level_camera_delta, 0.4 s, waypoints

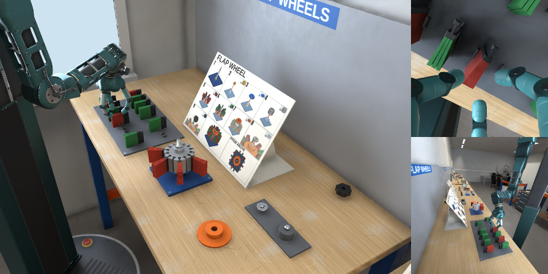R -331 693 1188, 0 100 -1, 54 -1 -84, 40, tips 0 -29 152, 25 15 152, -24 14 153. Base. Camera 765, 0 56 83, 100 0 0

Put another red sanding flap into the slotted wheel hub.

R499504501501499500501t500500500i500500500m500500500 B500500500
